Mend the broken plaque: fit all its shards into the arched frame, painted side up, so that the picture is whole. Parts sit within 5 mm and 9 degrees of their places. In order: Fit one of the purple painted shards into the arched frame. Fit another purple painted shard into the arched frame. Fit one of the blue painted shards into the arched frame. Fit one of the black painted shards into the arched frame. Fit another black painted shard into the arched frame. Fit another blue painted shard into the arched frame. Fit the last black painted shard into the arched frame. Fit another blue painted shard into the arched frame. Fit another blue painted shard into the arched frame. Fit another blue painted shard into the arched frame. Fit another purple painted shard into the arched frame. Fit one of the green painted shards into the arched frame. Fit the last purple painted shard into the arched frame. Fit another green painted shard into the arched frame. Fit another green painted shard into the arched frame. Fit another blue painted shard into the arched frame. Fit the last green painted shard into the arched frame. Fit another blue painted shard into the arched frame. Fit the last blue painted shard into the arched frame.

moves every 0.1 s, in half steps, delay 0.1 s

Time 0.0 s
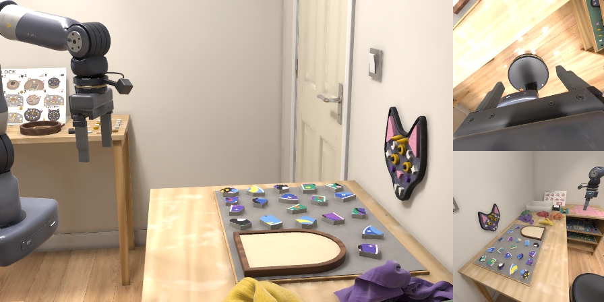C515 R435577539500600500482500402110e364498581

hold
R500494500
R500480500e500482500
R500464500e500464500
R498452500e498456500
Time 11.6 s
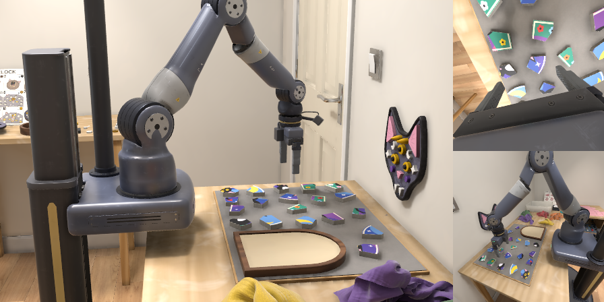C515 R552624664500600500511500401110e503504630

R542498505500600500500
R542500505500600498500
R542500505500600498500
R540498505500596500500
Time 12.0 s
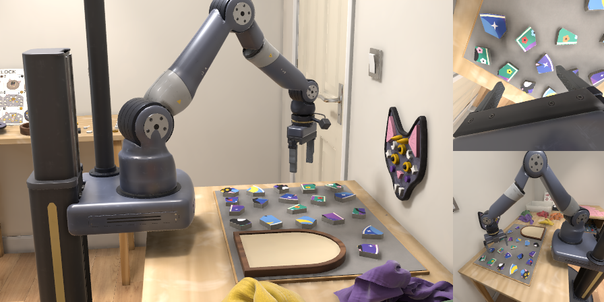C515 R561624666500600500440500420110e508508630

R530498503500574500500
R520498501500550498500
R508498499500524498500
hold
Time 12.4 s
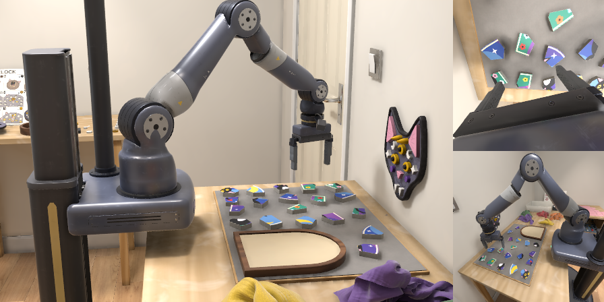C515 R568624667500600500409500458110e511512631

hold
R498498500500500500500
hold
hold
hold
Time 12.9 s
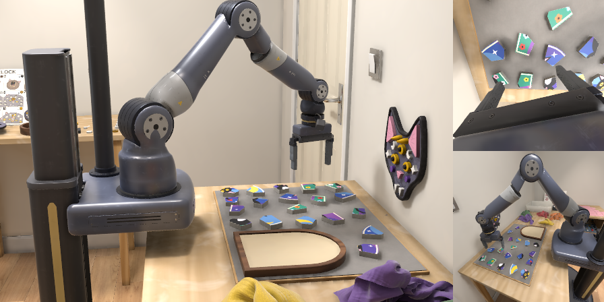C515 R568624667500600500409500459110e511512631

hold
hold
R496498497
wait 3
R506498479502496500500
R514498454502492500500
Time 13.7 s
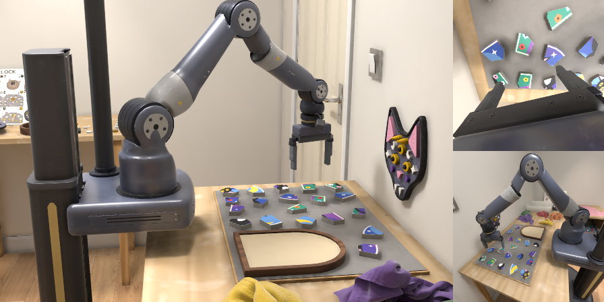C515 R567624667500600500409500459110e511512631

R524498417500486500500
R533498392500480500500
R537496380500480500500
R536496384500480498500
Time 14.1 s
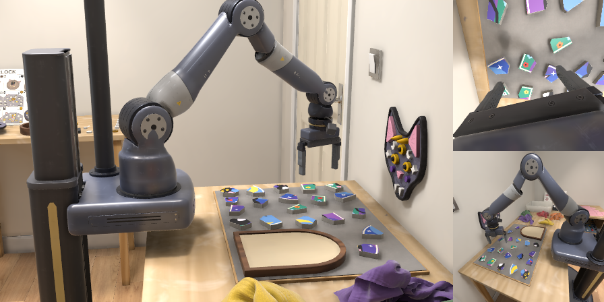C515 R572624651499600500414500449110e514511623

R525498411500484498500
R516500440498488500500
R507500471
R502498490
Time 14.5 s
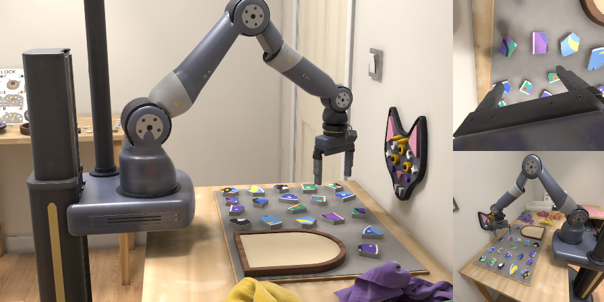C515 R579624632500600500421500439110e517510613

hold
hold
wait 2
R502500478500504500500
R504500452500510500500
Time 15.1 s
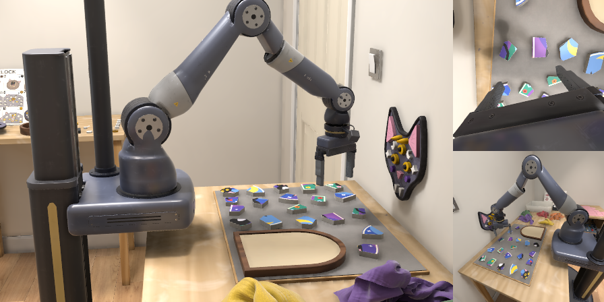C515 R579623631500600500421500439110e517510613

R508498416502518500500
R513498389502524500500
R516498373500528500500
R514498372498528500500
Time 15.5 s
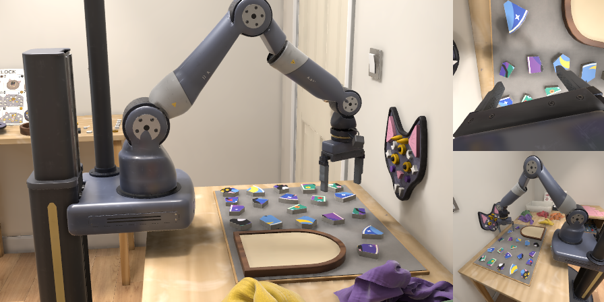C515 R582624614500600501414500449110e518509604

R514498371498526500500
R515500379500524500500
R510500406500520500500
R505498438498514500500
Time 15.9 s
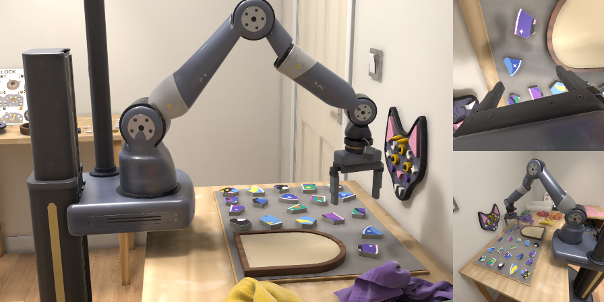C515 R585624587499600501406500467110e520511590

R501498470
hold
R500498500500500498500
hold
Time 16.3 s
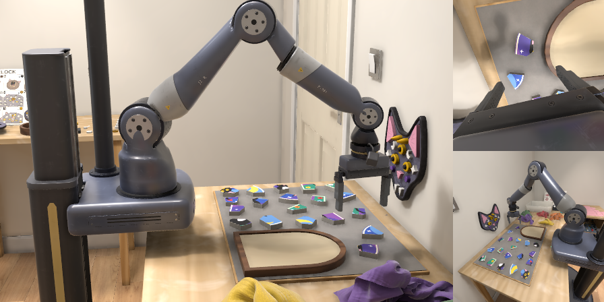C515 R586624578499600500404499473110e521512586

R498498502500500500500
hold
R498498502500498500460
R496498513500482500460
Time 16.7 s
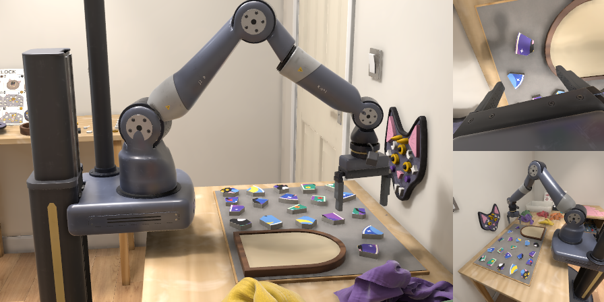C515 R586624579500600500404500473110e521512586

R491498529500462500460
R484498546500440500500
R480498559500422500500
R478498567500410500500
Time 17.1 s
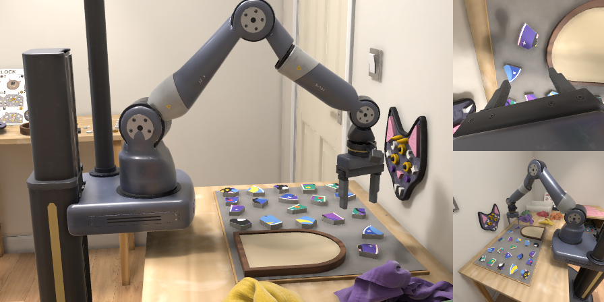C515 R585624584500600500414500449077e520510589

R478500569500408500500
R478500569500406500500
R480500572502406500500
R478512569502408500500
